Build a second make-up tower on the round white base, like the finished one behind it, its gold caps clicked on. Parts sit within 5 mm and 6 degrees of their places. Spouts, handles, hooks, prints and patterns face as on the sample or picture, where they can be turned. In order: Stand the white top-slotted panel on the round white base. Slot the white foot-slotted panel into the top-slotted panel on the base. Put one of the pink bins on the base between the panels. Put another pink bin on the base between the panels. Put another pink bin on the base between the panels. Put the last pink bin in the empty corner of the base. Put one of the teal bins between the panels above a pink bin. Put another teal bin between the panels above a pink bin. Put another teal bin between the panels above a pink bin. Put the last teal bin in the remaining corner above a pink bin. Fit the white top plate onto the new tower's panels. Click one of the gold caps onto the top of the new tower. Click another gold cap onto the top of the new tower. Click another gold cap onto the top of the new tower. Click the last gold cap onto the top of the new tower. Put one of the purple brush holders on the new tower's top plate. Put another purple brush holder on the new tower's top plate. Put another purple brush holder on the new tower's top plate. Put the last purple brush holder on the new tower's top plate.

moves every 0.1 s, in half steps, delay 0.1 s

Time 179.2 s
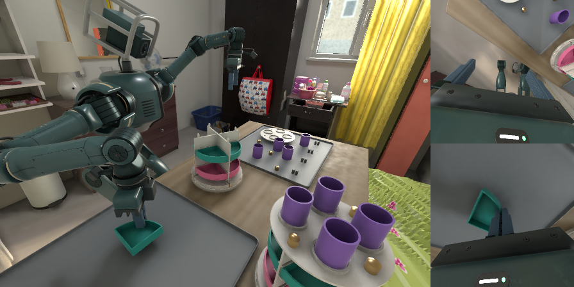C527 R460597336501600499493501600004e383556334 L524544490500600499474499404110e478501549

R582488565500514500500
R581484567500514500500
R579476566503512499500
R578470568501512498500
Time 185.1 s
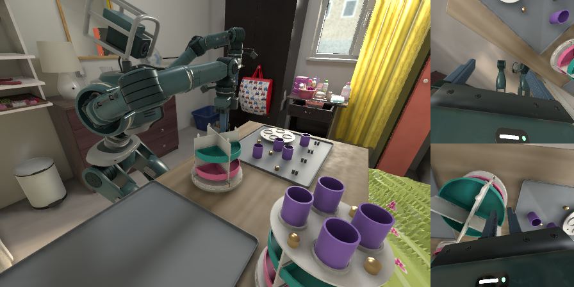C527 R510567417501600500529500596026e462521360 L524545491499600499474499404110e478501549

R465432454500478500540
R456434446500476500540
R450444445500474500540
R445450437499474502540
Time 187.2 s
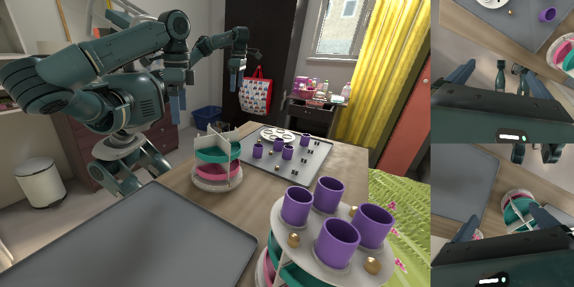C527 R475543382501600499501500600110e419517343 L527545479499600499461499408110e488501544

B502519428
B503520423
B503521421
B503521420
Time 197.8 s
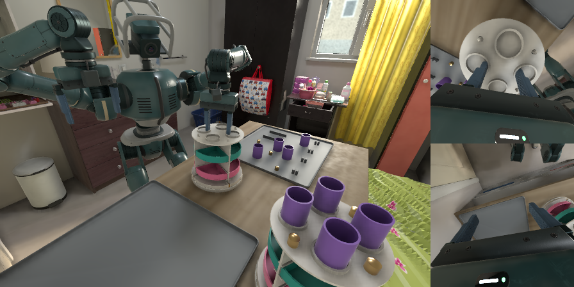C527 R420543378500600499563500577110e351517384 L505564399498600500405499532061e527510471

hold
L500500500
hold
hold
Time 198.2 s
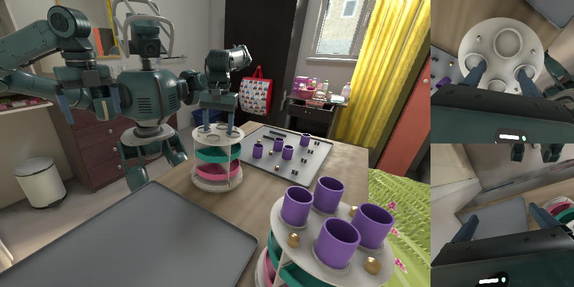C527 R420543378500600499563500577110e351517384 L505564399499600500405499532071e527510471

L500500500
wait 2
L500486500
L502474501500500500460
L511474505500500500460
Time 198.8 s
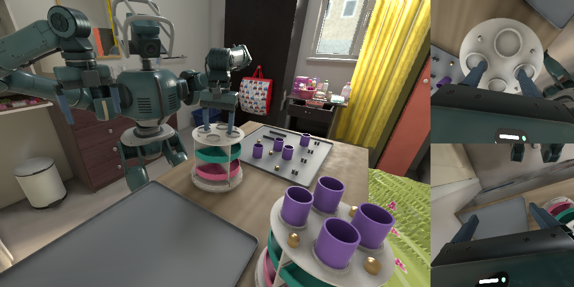C527 R420543378500600499563500577110e351517384 L505562399498600500405499532071e527510471

L526482507500500500462
L552482511
L576478515
L593482518
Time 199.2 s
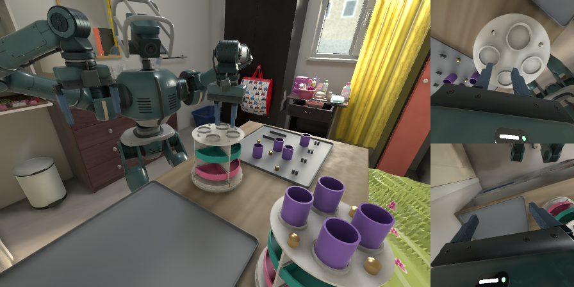C527 R420543378500600499563500577110e351517384 L513558401498600500405499532037e528509473

L602494519e520506524
L602508519e522512521
L597520518e524520518
L591542517
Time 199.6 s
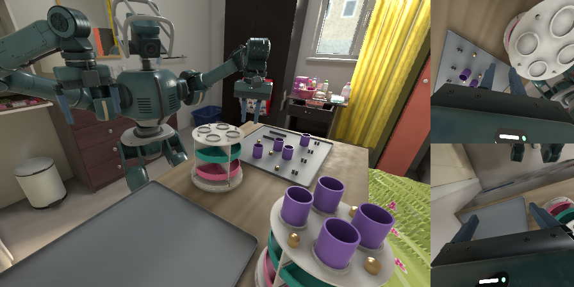C527 R420543378500600499563500577110e351517384 L534557405498600500405498532030e533511479

L581560513
L572576510
L562584506
L553592505
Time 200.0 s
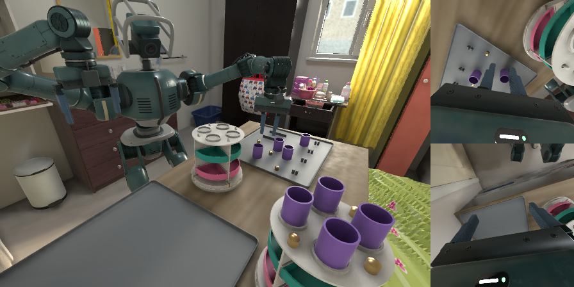C527 R420543378500600499563500577110e351517384 L551571407498600500405499532030e538519482

L546592503
L539590501
L535580501
L526562500
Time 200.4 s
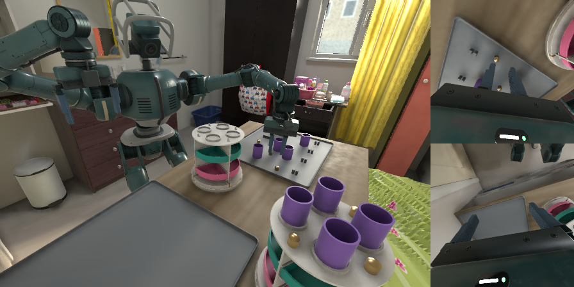C527 R420543378500600499563500577110e351517384 L560591408499600500405499532030e542529481

L517542499
L507520500
L502506501
hold
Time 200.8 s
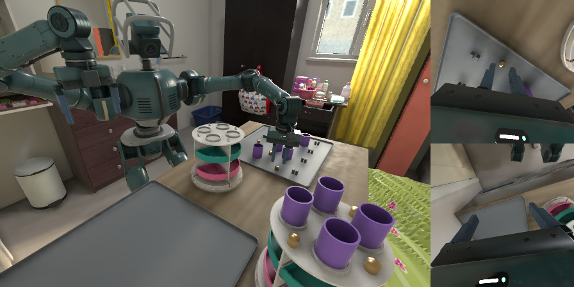C527 R420543378500600499563500577110e351517384 L563598408499600500405499532030e543534480

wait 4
L500510500
L500520500
L500528500
L500530500e500506493
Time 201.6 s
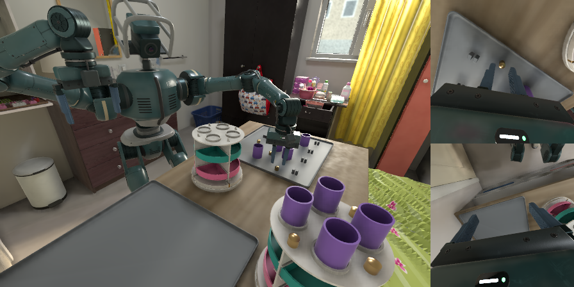C527 R420543378500600499563501577110e351517384 L563600408499600500405499532030e543535480

L500528500
L500520500500500500470
L500514500
hold
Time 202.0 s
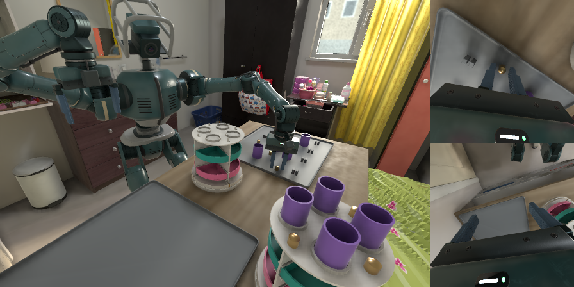C527 R420543378500600499563501577110e351517384 L563606408499600500405499532024e543537479

hold
hold
L500484500
L498464499
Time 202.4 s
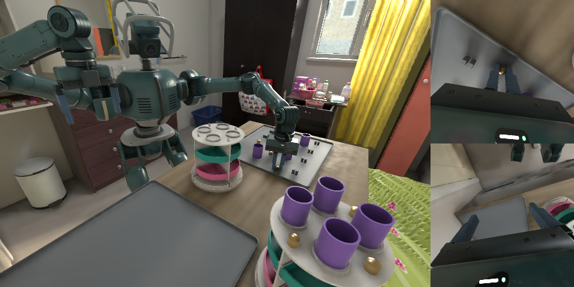C527 R420543378500600499563501577110e351517384 L563607408499600500405499532015e543537479

L495452497
L489450495
L478438491
L466422486
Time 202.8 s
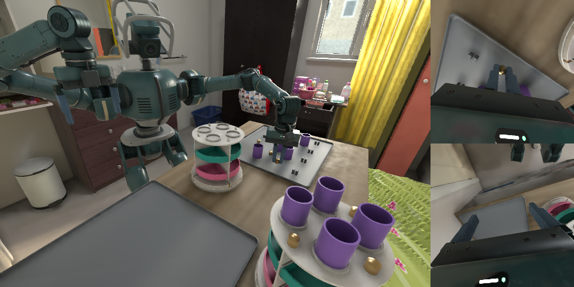C527 R420543378500600499563500577110e351517384 L562597408499600500405499532015e542533479

L456410484
L451408484
L446406480
L440410479
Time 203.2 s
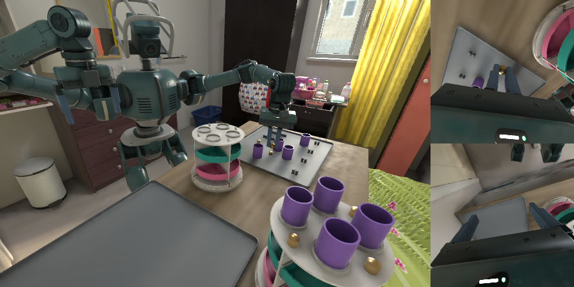C527 R420543378500600499563501577110e351517384 L552577404499600500405499532015e539525478

L431416478
L424424478e463456479
L412442478
L403462477
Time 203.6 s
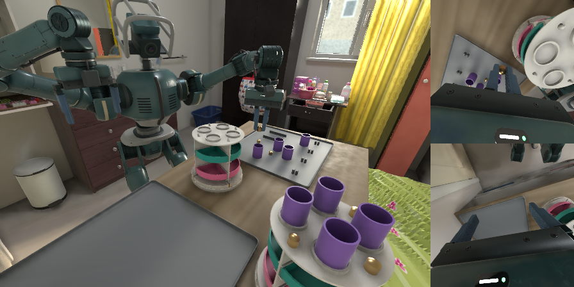C527 R421543378500600499563501577110e351517384 L537560399499600500405499532015e532516474

L398480478
L392490480
L391498481500500500500
L392504484
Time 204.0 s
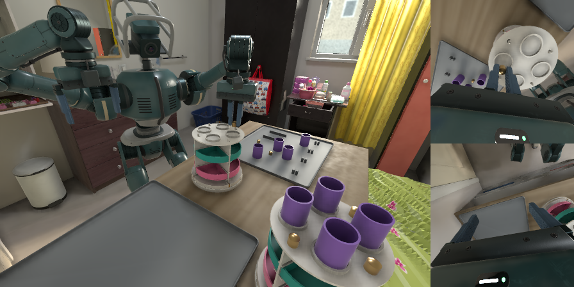C527 R420543378500600499563501577110e351517384 L514556395499600500405499532015e525511469

L398510486e462486474
L406514488
L428512490
L451506491
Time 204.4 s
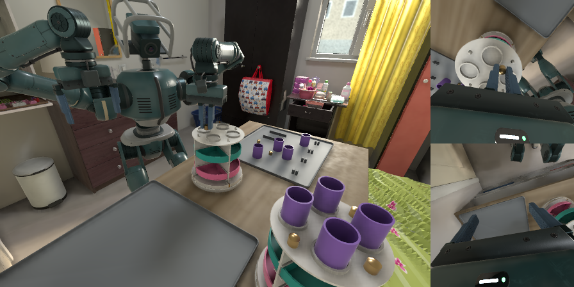C527 R420543378500600499563501577110e351517384 L493558392499600500405499532015e518508464

L477502495500500500500
hold
hold
hold
hold
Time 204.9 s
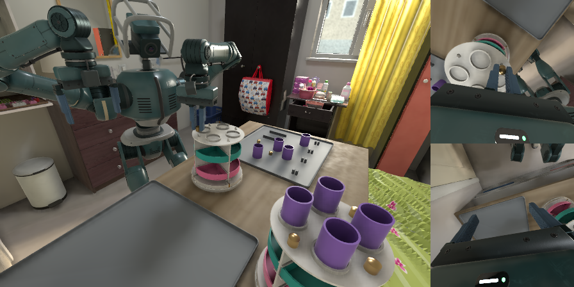C527 R420543378500600499563501577110e351517384 L489558391499600500405499532015e515508461

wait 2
L500506500
L500512500
L502514501
L502514501
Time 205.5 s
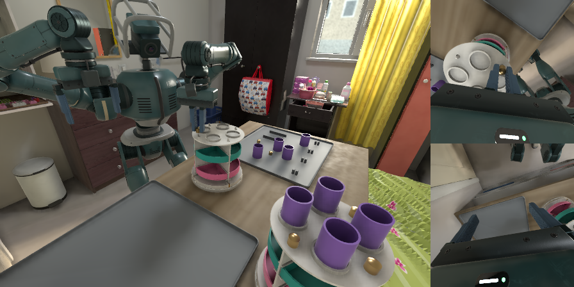C527 R420543378500600499563500577110e351517384 L489560391499600500405499532015e515508461

L500514500
L500514500
L500510500
hold
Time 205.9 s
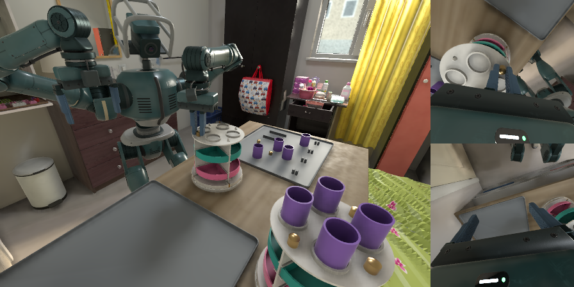C527 R420543378500600499563500577110e351517384 L489563391499600500405499532015e516509461

hold
L500500500500500500510
L500500500500500500507
hold
hold
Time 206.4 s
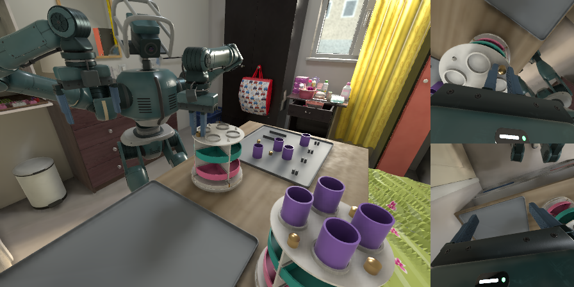C527 R420543378500600499563500577110e351517384 L489563391499600500405499532022e516510461

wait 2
L500490500
L500482500
L498478499
L498482499
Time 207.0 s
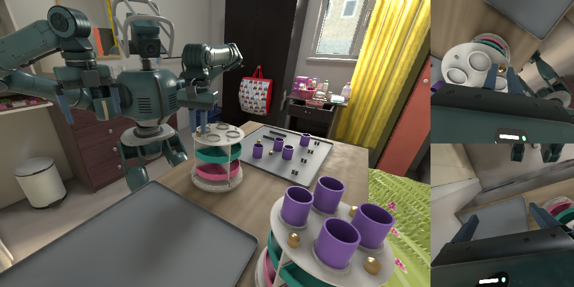C527 R420543378500600499563501577110e351517384 L489560391499600500405499532022e516509461

L500490500
L500496500500500500478
L500500500
L500502500
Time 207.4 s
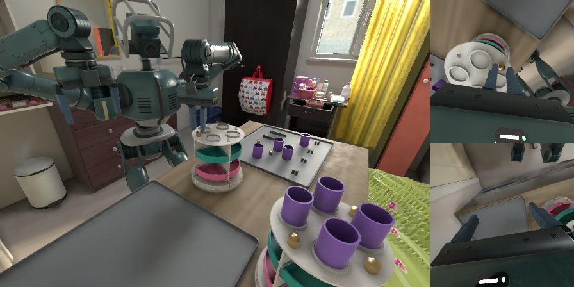C527 R420543378500600499563501577110e351517384 L489558391499600500405499532015e515508461

hold
hold
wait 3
L500510500
L502520501
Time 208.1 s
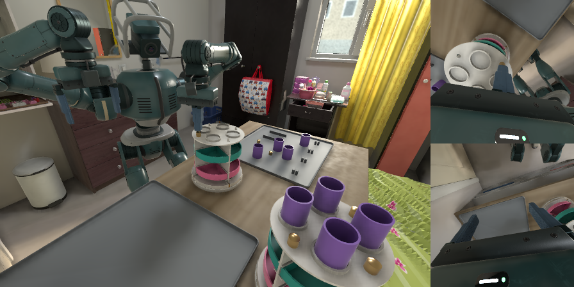C527 R420543378500600499563500577110e351517384 L489559391499600500405499532000e515508461

L503526499
L504534500
L506544499
L506552499
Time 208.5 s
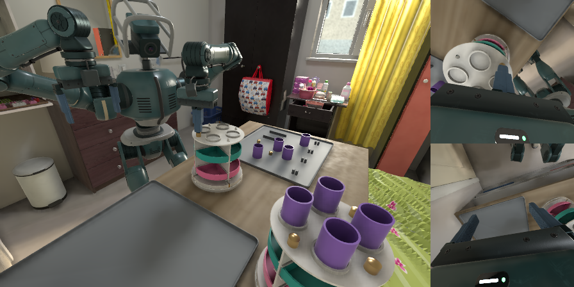C527 R420543378501600499563501577110e351517384 L489560391499600498405499532000e516509462

L507552500
hold
hold
L503520502
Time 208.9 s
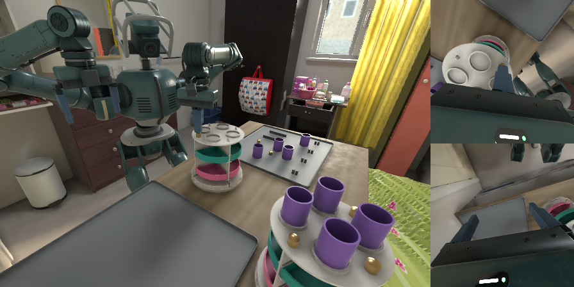C527 R420543378501600499563501577110e351517384 L489560391498600497405499532000e517509462

L501492503506500499530
L502478501
L504470505
L515476517
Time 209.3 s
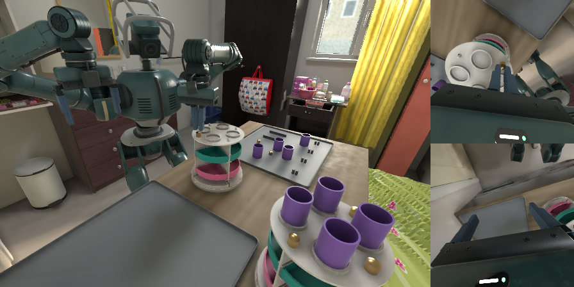C527 R421543378500600499563500577110e351517384 L489557391499600500405499532013e515509462

L532484527e523484531
L555490544e538486548
L571492556
L581496563
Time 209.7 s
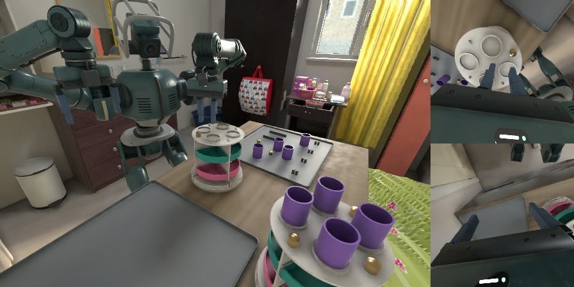C527 R420543378500600499563500577110e351517384 L498554398499600499405499532030e520506468

L583502564
L581510563
L583516559
L585526556e542520564
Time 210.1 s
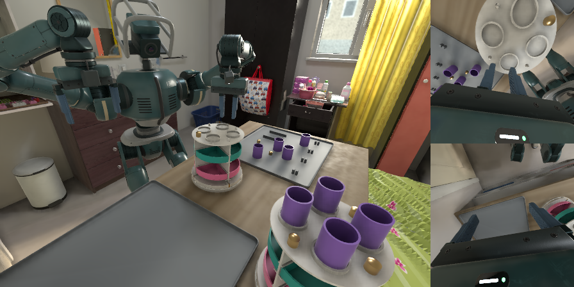C527 R420543378501600499563500577110e351517384 L516555412499600499405499532030e532507483

L585534553e535522560
L582540549e533528556
L583546545e530532550
L582552542
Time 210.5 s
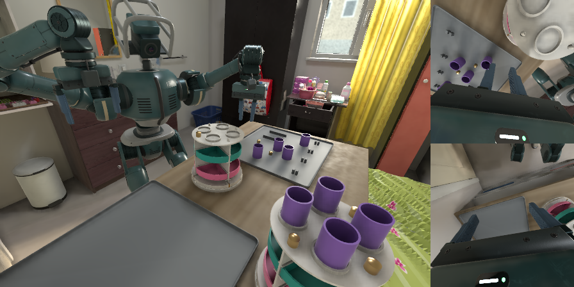C527 R420543378500600499563500577110e351517384 L534562423499600499405499532030e541513496

L580556538
L578560537
L576562536
L573568534
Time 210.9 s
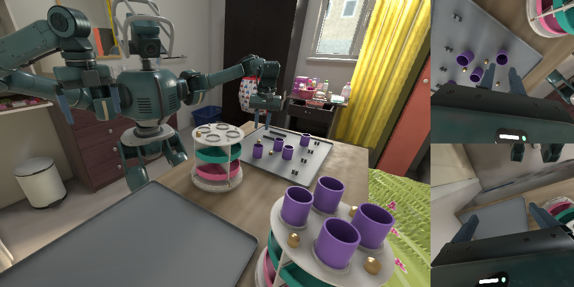C527 R420543378500600499563500577110e351517384 L551575431499600499405499532030e546521506

L566572530
L553576524
L539576517e507524507
L517562506
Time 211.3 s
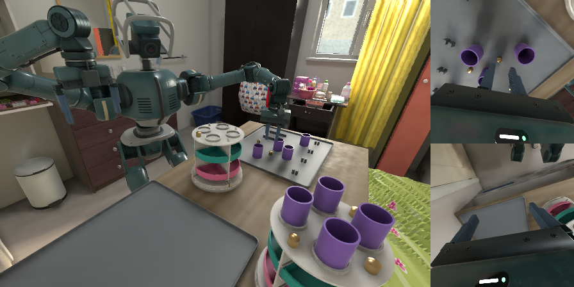C527 R420543378500600499563500577110e351517384 L564591438499600500405499532030e549529511

L503542499500500500500
L498522499
hold
L498500499
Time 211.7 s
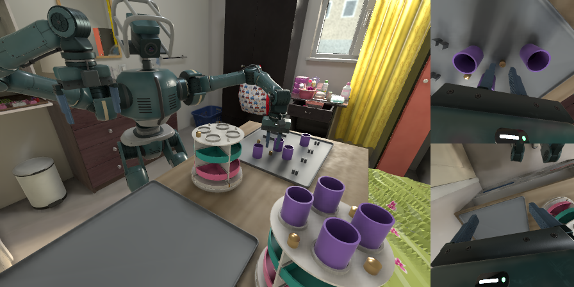C527 R420543378500600499563501577110e351517384 L565599438499600500405499532030e550532511

hold
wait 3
L500516500
L500532500
L500538500
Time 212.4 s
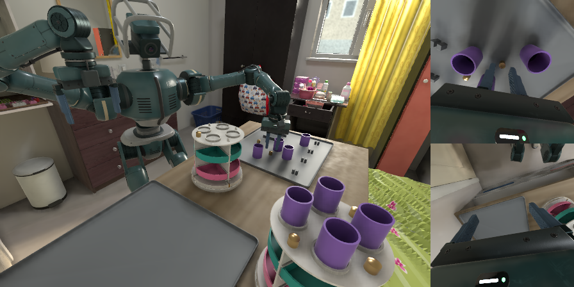C527 R420543378500600499563500577110e351517384 L565601438499600500405499532030e550532511

L500534500500500500470
L500522500
L500508500
hold
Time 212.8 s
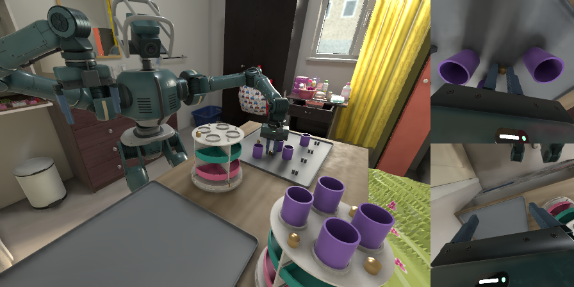C527 R420543378500600499563500577110e351517384 L565607438499600500405499532016e551535510

hold
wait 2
L500484500
L500466500
L499460497
